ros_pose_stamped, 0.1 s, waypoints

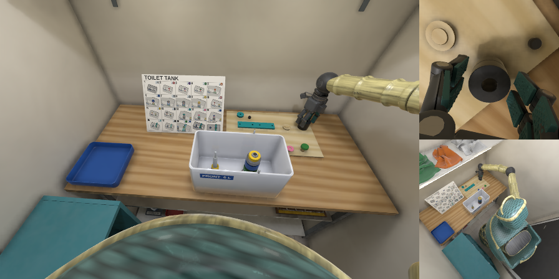R 934 -307 59, 0 0 -100, 64 -77 0, 67. Base. Camera 126 20 703, 63 17 -75, 26 -97 0
pose: {position: {x: 0.9341, y: -0.3073, z: 0.0594}, orientation: {x: 0.941, y: 0.338, z: 0.000, w: 0.003}}
gripper: {position: 0.0669}
base: {forward: 0.0000, left: 0.0000, turn_left: 0.000}

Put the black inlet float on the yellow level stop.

pose: {position: {x: 0.9342, y: -0.3072, z: 0.0591}, orientation: {x: 0.941, y: 0.337, z: -0.002, w: 0.000}}
gripper: {position: 0.0409}
base: {forward: 0.0001, left: 0.0000, turn_left: 0.000}
